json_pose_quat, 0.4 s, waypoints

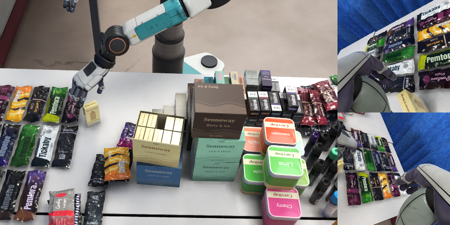R 506 90 325, 0 0 -100, 100 0 0, 93, tips 15 -10 122, 21 103 119, 4 105 123, -13 105 119, -28 101 98. L 659 269 140, 0 0 -100, -97 26 0, 62, tips 15 -9 122, 21 -86 123, 4 -86 123, -12 -87 120, -28 -87 105. Camera 1135 1048 1103, -48 -43 -76, -71 71 4
{"right": {"position": [0.506, 0.090, 0.325], "rotation": [0.000, -0.707, -0.707, 0.000], "gripper": 0.093, "thumb": [0.015, -0.010, 0.122], "index": [0.021, 0.103, 0.119], "middle": [0.004, 0.105, 0.123], "ring": [-0.013, 0.105, 0.119], "little": [-0.028, 0.101, 0.098]}, "left": {"position": [0.659, 0.269, 0.140], "rotation": [0.001, 0.610, -0.792, 0.001], "gripper": 0.062, "thumb": [0.015, -0.009, 0.122], "index": [0.021, -0.086, 0.123], "middle": [0.004, -0.086, 0.123], "ring": [-0.012, -0.087, 0.120], "little": [-0.028, -0.087, 0.105]}}

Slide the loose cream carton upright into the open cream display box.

{"right": {"position": [0.506, 0.091, 0.325], "rotation": [0.000, -0.706, -0.708, 0.000]}, "left": {"position": [0.657, 0.272, 0.142], "rotation": [0.001, 0.611, -0.791, 0.001], "thumb": [0.015, -0.009, 0.121], "ring": [-0.012, -0.086, 0.120]}}
